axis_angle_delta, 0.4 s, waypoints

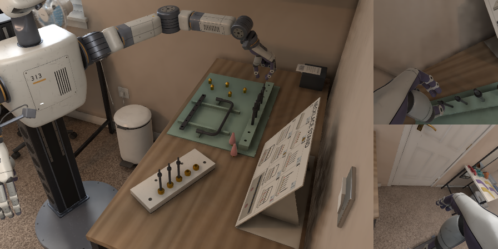R 443 -298 241, 0 0 -100, 91 -41 0, 96, tips 15 -12 123, 21 106 124, 4 106 125, -13 107 122, -28 104 102. L 537 697 189, 0 -1 -100, -81 -58 1, 22, tips 15 -28 125, 23 -65 126, 7 -65 126, -10 -40 66, -21 -39 59. Base. Camera 1135 -402 897, -53 57 -62, 73 68 -1

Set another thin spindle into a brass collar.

right position: 0.0 0.0 0.0
left position: -0.3 3.1 -4.2; rotation: 0.92 0.06 -0.39 0.9; thumb: 0.0 0.0 0.0; index: 0.0 0.0 0.0; middle: 0.0 0.0 0.0; ring: 0.0 0.0 0.0; little: 0.0 0.0 0.0
base: 0.0 0.0 0.0
